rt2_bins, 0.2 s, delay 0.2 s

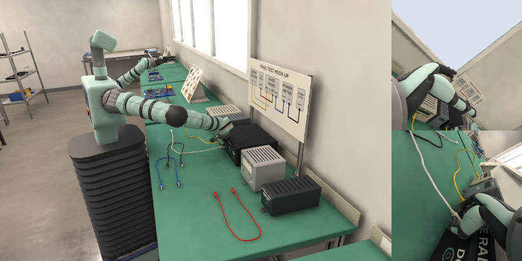R 515 -353 888, 21 -6 -98, 23 97 -1, 0, tips 17 30 89, 16 48 92, 5 38 53. L 465 196 1312, -2 -98 18, -100 2 3, 81, tips 13 10 103, 18 -89 104, 3 -89 105. Base. Camera -135 -1375 1553, 40 82 -42, 88 -46 -7

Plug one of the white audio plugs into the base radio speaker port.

0 129 128 128 128 128 128 255 128 128 128 128 128 128 128 128 128 127 128 128 128 128 128 0 128 128 128 128 128 128 128 128 128 128 128 128
